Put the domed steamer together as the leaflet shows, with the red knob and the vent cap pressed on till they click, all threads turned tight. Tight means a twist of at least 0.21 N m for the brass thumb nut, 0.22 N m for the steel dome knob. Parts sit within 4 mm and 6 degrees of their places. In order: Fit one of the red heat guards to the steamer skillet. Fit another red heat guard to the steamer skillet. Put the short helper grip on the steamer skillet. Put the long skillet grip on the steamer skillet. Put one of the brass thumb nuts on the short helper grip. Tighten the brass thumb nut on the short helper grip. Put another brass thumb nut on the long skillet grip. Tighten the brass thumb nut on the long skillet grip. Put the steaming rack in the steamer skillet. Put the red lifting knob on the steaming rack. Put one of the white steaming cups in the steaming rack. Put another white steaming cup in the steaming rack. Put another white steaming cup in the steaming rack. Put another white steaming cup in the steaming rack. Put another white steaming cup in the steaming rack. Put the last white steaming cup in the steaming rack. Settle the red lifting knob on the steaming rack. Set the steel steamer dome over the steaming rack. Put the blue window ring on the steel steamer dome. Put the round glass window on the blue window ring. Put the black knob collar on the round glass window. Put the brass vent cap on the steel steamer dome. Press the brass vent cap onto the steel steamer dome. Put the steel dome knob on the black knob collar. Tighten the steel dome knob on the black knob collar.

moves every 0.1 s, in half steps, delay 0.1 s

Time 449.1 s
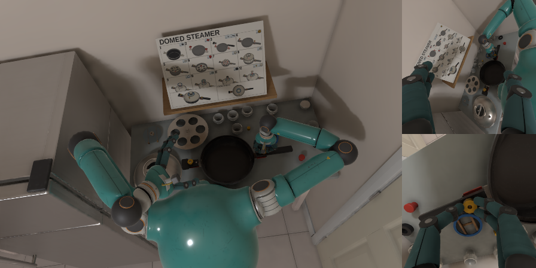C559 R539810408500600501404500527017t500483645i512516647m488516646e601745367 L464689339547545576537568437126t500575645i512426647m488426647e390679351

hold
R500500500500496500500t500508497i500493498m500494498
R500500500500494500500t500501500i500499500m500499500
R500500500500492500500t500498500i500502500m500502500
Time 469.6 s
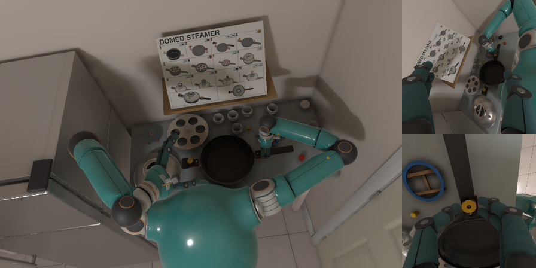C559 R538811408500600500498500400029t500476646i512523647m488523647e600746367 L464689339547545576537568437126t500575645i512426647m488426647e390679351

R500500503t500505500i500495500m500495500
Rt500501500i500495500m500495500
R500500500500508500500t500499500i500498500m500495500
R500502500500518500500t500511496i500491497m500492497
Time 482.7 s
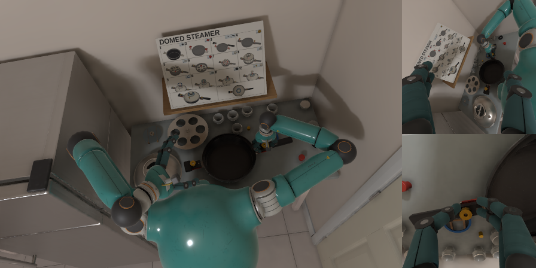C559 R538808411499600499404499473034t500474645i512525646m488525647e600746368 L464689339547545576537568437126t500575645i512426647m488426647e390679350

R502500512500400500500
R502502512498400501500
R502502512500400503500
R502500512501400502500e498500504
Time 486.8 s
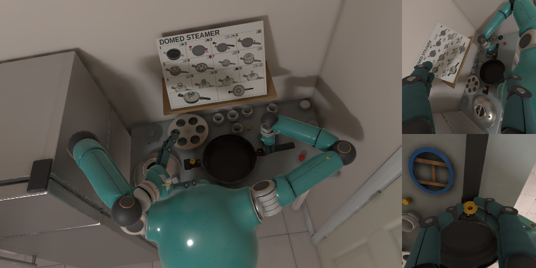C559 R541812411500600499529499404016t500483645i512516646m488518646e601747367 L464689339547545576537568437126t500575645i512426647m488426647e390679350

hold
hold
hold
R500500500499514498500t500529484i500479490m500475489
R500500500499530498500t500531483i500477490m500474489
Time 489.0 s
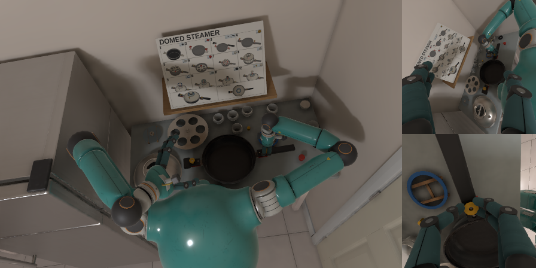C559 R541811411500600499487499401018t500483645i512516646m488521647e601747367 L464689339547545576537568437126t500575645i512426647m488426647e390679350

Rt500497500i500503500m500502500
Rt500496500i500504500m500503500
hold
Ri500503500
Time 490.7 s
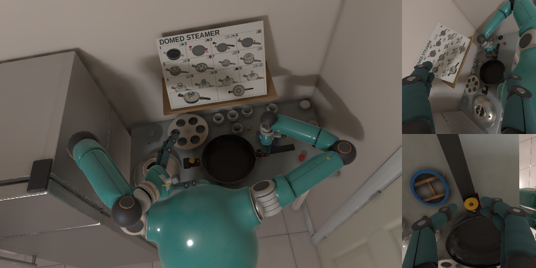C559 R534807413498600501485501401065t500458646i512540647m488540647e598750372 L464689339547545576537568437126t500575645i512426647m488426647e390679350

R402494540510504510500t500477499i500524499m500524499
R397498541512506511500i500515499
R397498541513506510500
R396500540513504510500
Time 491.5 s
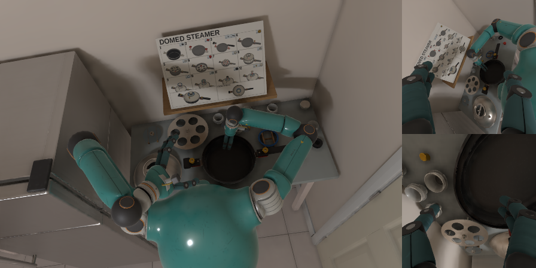C559 R489806432484597520476516404111t500435645i512563647m488564647e569763401 L464689339547545576537568437126t500575645i512426647m488426647e390679351

R398500539522506511500
R398500539524506511500
R398500539526506513500
R396500540526508513500
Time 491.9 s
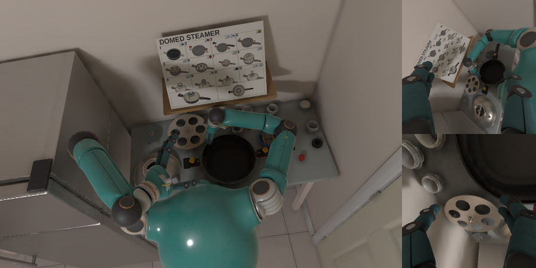C559 R469805440478591534471527408111t500435645i512563647m488564646e552767408 L464689339547545576537568437126t500575645i512426647m488426647e390679351

R398504539526508513500
R400514539523506512500e421514510
R412530534516506510500
R443548522498506507500
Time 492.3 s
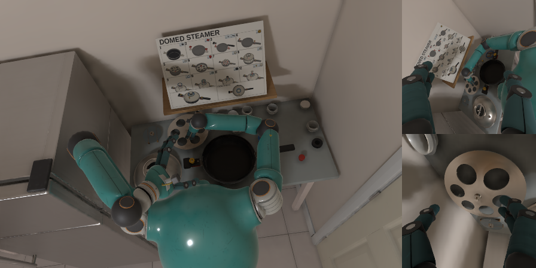C559 R447807449473582550463539416111t500435645i512563646m488564646e534770411 L464689339547545576537569437126t500575645i512426647m488426647e390679350

R478558510483506504500
R497538505487504503500
hold
hold
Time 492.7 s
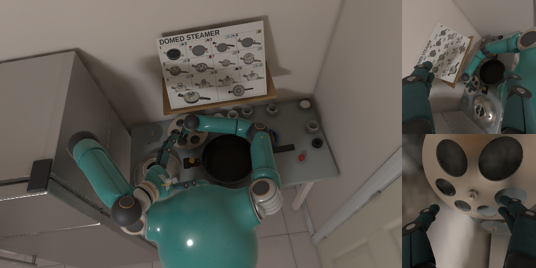C559 R441816452472585545459532415111t500435645i512563646m488564646e530774410 L464689339547545576537568437126t500575645i512426647m488426647e390679351

hold
R502520506472500497500
R503538510448500493500
R499540508447498494500
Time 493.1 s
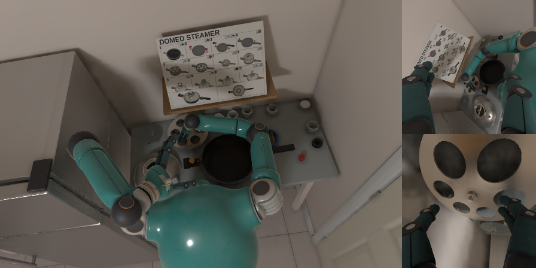C559 R442819452474591533459521411111t500435645i512563646m488564646e527774410 L464689339547545576537568437126t500575645i512426647m488426647e390679350

R498538504456498497500
R500534500476500499500
R502528499
R502518499
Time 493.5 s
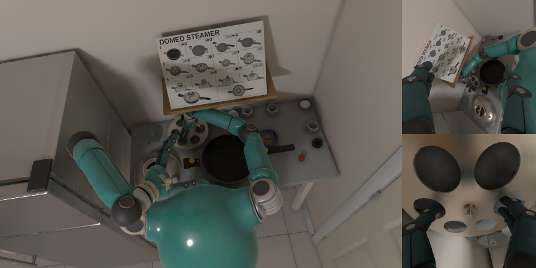C559 R441827452475597508461498408111t500435645i512563646m488564646e520776410 L464689339547545576537568437126t500575645i512426647m488426647e390679351

hold
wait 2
Rt500506500i500495500m500495500
Rt500507500
Ri500495500m500495500
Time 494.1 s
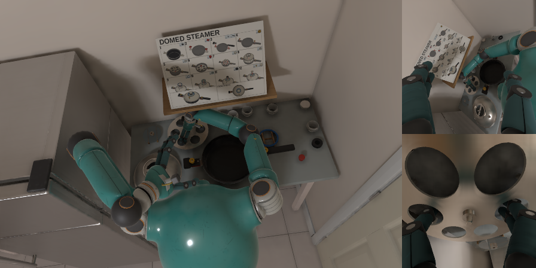C559 R441829452476597509460499408107t500438645i512561646m488562646e521776410 L464689339547545576537568437126t500575645i512426647m488426647e390679351

Ri500495500m500495500
Ri500494500m500494500
Rt500501500
Rt500502500i500494500m500494500
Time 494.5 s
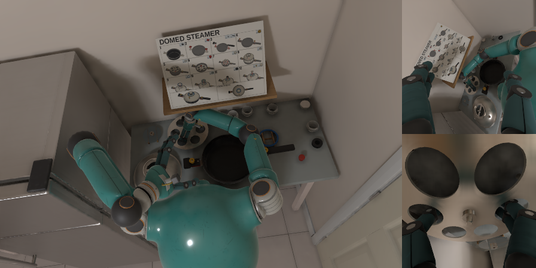C559 R441829452476597509460499408095t500442645i512554646m488555646e521776410 L464689339547545576537568437126t500575645i512426647m488426647e390679351

Rt500503500i500494500m500494500
Rt500503500i500494500m500494500
Rt500504500i500494500m500494500
Rt500504500i500494500m500494500
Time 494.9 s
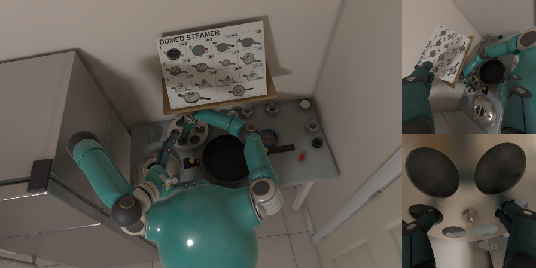C559 R441829452476597509460499408086t500446645i512548646m488548646e521776410 L464689339547545576537568437126t500575645i512426647m488426647e390679351

Rt500504500i500494500m500495500
Rt500504500i500494500m500499500
Rt500504500i500495500m500501500
Rt500500501i500495500
Rt500499500i500499500
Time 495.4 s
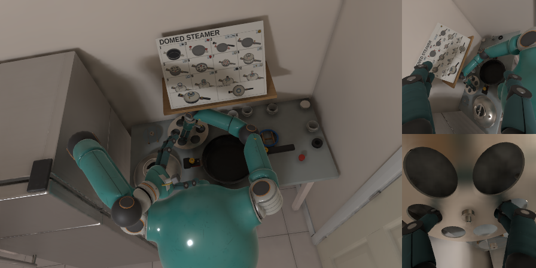C559 R441829452476597509460499408079t500448646i512542646m488547646e520776410 L464689339547545576537568437126t500575645i512426647m488426647e390679351

Rt500508500i500494500m500493500
Rt500518499i500489500m500487500
Rt500524498i500484499m500483499
Rt500520498i500485498
R500500500t500520498i500483498m500482498
L500500500
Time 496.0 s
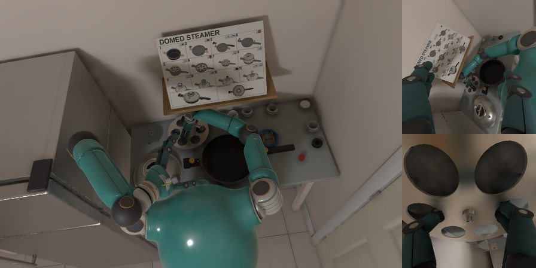C559 R442829452476597509460499408069t500455645i512539646m488543646e520776410 L464689339547545576537568437126t500575645i512426647m488426647e390679351

hold
R500494500503500500500
R500476500517500502500
R500454497534500504500
R502440493548500505500
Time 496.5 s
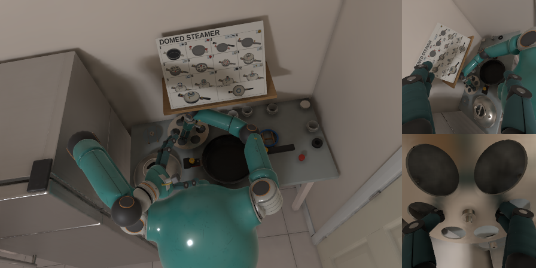C559 R441824452475594522460511409066t500456645i512539646m488539646e525775410 L464689339547545576537568437126t500575645i512426647m488426647e390679351

R503428485555500505500m500489499
R503412469538500503500
R508398453516500500500
R534412440492502496500
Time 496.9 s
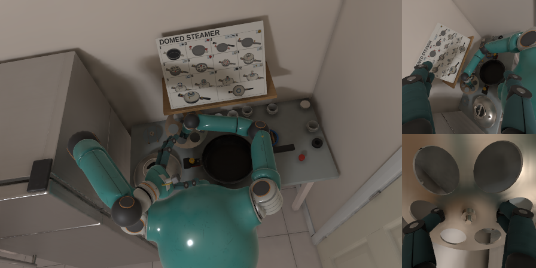C559 R442808448473584547460535415066t500456645i512539646m488539646e532768412 L464689339547545576537568437126t500575645i512426647m488426647e390679351

R562438430474502493500
R583466428458500490500
R596484428450500489500
R601494432450500489500
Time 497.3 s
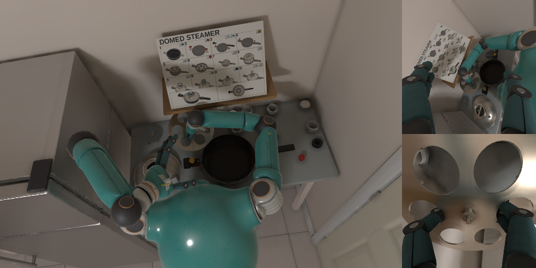C559 R456797433478593529460519410066t500456645i512539646m488539646e543764411 L464689339547545576537568437126t500575645i512426647m488426647e390679351

R601496432457500491500
R600496430474500493500
R600498430488498494500e598474465
R597508430493498495500e601468457
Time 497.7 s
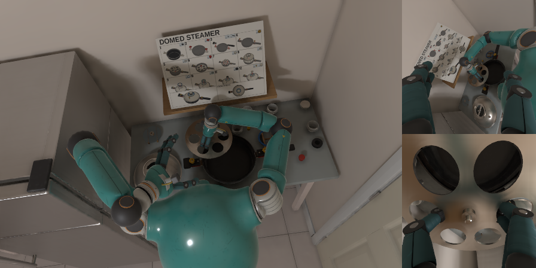C559 R481797415484599506461499408066t500456645i512539646m488539646e562762405 L464689339547545576537568437126t500575645i512426647m488426647e390679351

R593522433493500495500e591488450
R562548456493500495500e561516461
R528560480
R509544492
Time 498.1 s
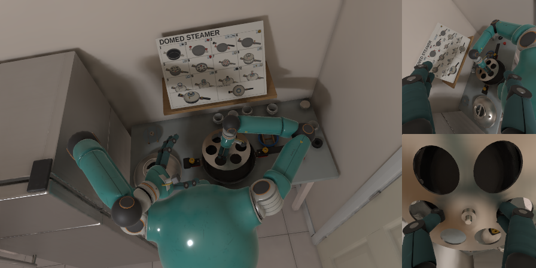C559 R495804405486599503460498408066t500456645i512539646m488539646e576764397 L465689339547545576537569437126t500575645i512426647m488426647e390679351

R502514499
hold
hold
R497510503504500492500
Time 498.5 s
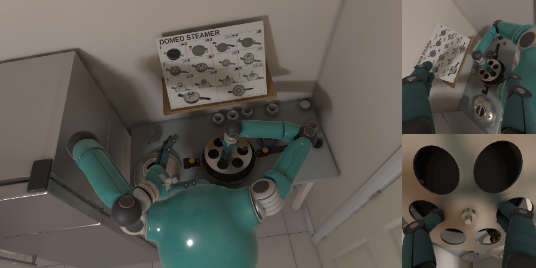C559 R495808405487599503461497408066t500456645i512539646m488539646e576765396 L464689339547545576537568437126t500575645i512426647m488426647e390679350

R495522507507500484500
R497534505506500488500
R498540501
R502546499
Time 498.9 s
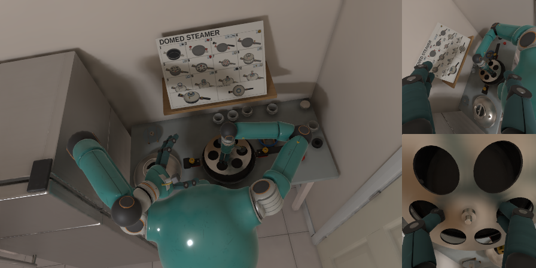C559 R495814406495600506460503408066t500456645i512539646m488539646e572768398 L464689339547545576537568437126t500575645i512426647m488426647e390679351

R502546499
R502544499
R500544500
R500534500
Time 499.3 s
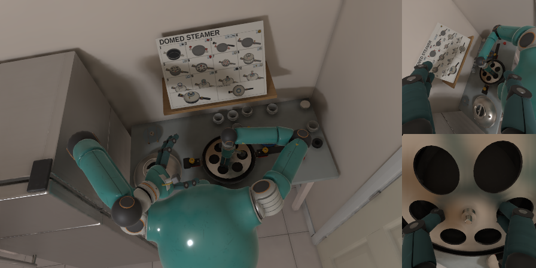C559 R495824406494600506460503408066t500456645i512539646m488539646e572774397 L464689339547545576537568437126t500575645i512426647m488426647e390679350

R502522499
hold
hold
hold
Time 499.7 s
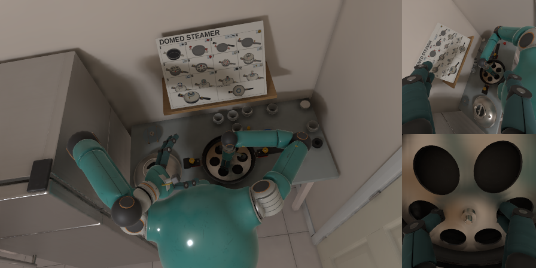C559 R495829406494600506460504408066t500456645i512539646m488539646e573776396 L464689339547545576537568437126t500575645i512426647m488426647e390679350

R500502500t500514499i500488499m500492500
Rt500505500i500496500m500497500
Rt500499500i500501500m500501500
Rt500498500i500502500m500502500
Rt500498500i500503500m500503500
Rt500497500i500504500m500504500
Rt500489500i500515501m500515500
Rt500479499i500525500m500522500
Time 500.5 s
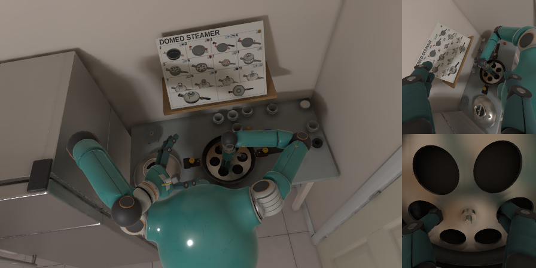C559 R495829406494600506460503408078t500449645i512544645m488545646e573776396 L464689339547545576537568437126t500575645i512426647m488426647e390679351

Rt500484500i500527499m500517500
Rt500494500i500523498
Ri500514498m500502500
Rt500503501i500499501
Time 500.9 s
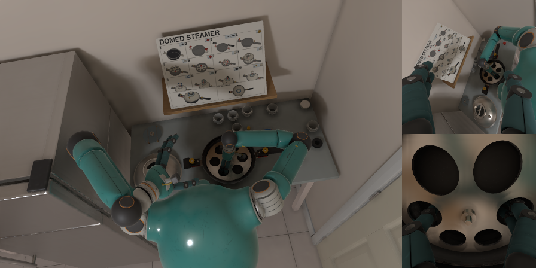C559 R495829406494600506460503408114t500436645i512573645m488562646e573776396 L464689339547545576537568437126t500575645i512426647m488426647e390679351

Ri500491502
Ri500489502
R498496501m500499500
R498480501i500494501
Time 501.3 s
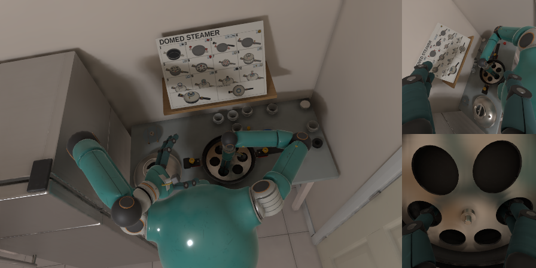C559 R495828406494600506460503408108t500437646i512563646m488562646e573776396 L464689339547545576537568437126t500575645i512426647m488426647e390679350

R500464500
R500456500i500499500
R500458500
R500474500
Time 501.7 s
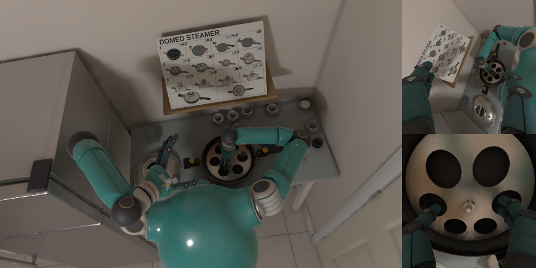C559 R495819406494600506461504408107t500437646i512561647m488561646e572771397 L464689339547545576537568437126t500575645i512426647m488426647e390679350

hold
hold
hold
R518464501500492500500t500508500i500492500m500491500
R542432502497482500500t500511500i500488500m500487500
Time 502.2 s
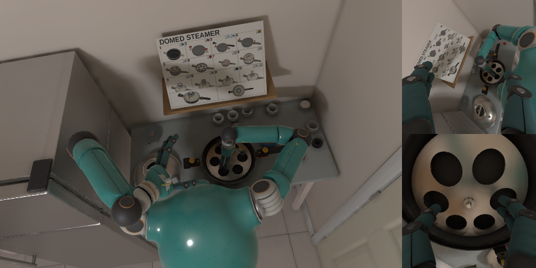C559 R496816406494600506463503407105t500439646i512560647m488560646e574769397 L464689339547545576537568437126t500575645i512426647m488426647e390679351

R575442501497478500500t500510500i500488500m500487500
R604468501497476500500t500507499i500488500m500487500e588444427
R617484501497476497500t500505499i500488500m500487500e595442408
R619488502499476498500t500505500i500488500m500487500
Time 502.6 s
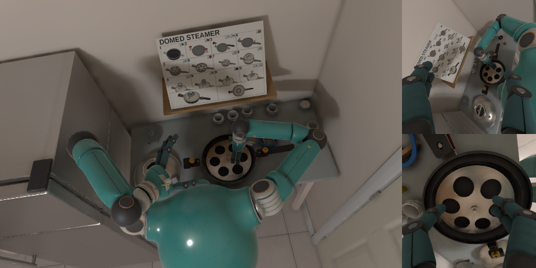C559 R514807406494600504477502403080t500449646i512547647m488546646e591756382 L464689339547545576537568437126t500575645i512426647m488426647e390679351

R619490502499476498500t500506500i500488500m500488500
R619490502497476497500t500508500i500488500m500488500
R619490502497476497500t500509500i500489500m500495500
R619490502499476498500t500510500i500495500m500495500
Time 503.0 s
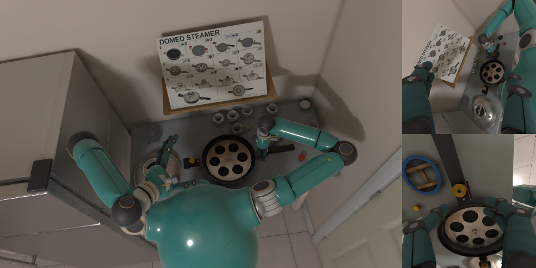C559 R543805406496600501497501400056t500458645i512532647m488531646e603740358 L464689339547545576537568437126t500575645i512426647m488426647e390679351

R621490501499476498500t500512500i500496500m500497500
R621490501500476497500t500501500i500499500m500499500
R619492502500474497500t500504499i500494499m500495499
R615500503499474496500t500503500i500499500m500499500
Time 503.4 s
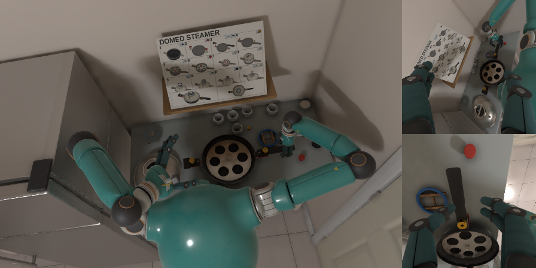C559 R566803406497600500513500401047t500465645i512529647m488529646e601722342 L464689339547545576537568437126t500575645i512426647m488426647e390679351

R594536502499476496500t500505500
R567576500499476496500t500504500
R534588498500478497500t500504499i500497499m500497499
R510576500500484497500t500511497i500491498m500491498
